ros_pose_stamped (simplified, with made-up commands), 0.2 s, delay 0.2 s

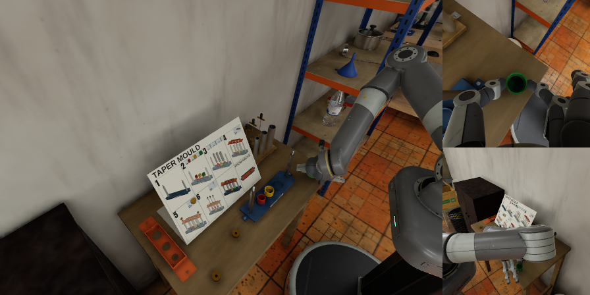R 362 -198 56, 9 -58 -81, -97 -23 6, 39, tips 0 -32 176, 30 112 167, 0 30 178, -30 115 165. Base. Camera 449 552 822, 30 -65 -69, -91 -41 -1
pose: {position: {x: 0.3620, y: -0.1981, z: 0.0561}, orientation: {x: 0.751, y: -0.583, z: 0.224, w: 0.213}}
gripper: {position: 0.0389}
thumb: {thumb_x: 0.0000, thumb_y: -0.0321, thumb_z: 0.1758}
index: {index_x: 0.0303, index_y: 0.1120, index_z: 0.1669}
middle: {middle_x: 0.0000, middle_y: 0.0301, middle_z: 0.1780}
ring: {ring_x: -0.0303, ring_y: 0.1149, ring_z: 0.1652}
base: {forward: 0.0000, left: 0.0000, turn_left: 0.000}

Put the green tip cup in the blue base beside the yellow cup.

pose: {position: {x: 0.3976, y: -0.1246, z: 0.0679}, orientation: {x: 0.703, y: -0.641, z: 0.203, w: 0.234}}
gripper: {position: 0.0239}
thumb: {thumb_x: 0.0000, thumb_y: -0.0275, thumb_z: 0.1748}
index: {index_x: 0.0303, index_y: 0.1059, index_z: 0.1704}
middle: {middle_x: 0.0000, middle_y: 0.0233, middle_z: 0.1761}
ring: {ring_x: -0.0303, ring_y: 0.1105, ring_z: 0.1677}
